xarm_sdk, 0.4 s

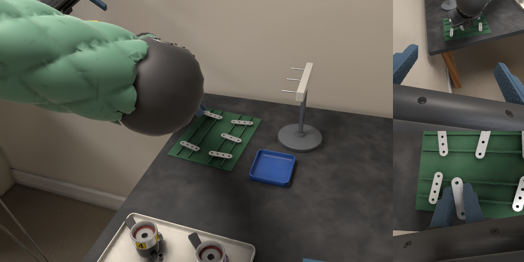R 732 93 60, 52 -29 -81, -49 -87 0, 15. L 510 349 267, 59 -66 -46, -81 -50 -32, 110. Camera 494 -712 606, 22 78 -59, 94 -32 -8
right.set_servo_cartesian([732.1, 92.9, 59.6, -180.0, -36.1, -29.2])
right.set_gripper_position(118)
left.set_servo_cartesian([510.3, 349.2, 267.3, -145.0, -55.8, -88.5])
left.set_gripper_position(850)

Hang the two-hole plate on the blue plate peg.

right.set_servo_cartesian([733.1, 92.7, 66.4, -178.8, -36.0, -31.4])
right.set_gripper_position(3)
left.set_servo_cartesian([510.4, 349.2, 267.3, -144.9, -55.7, -88.5])
